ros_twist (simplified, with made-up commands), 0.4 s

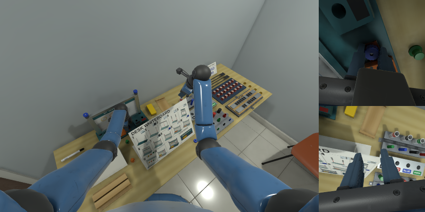R 659 -136 349, 38 20 -90, 82 -52 23, 33. L 601 232 40, 0 1 -100, -100 -3 0, 26. Base. Head 0 52. Camera 106 0 918, 62 0 -78, 0 -100 0

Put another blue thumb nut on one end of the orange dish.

right_twist: {linear: {x: 0.000, y: 0.000, z: 0.000}, angular: {x: 0.00, y: 0.00, z: 0.00}}
right_gripper: {position: 0.033}
left_twist: {linear: {x: 0.000, y: 0.000, z: 0.000}, angular: {x: 0.00, y: -0.01, z: 0.00}}
left_gripper: {position: 0.041}
cmd_vel: {linear: {x: 0.000, y: 0.000}, angular: {z: 0.000}}
head: {pan: 0.00, tilt: 0.00}
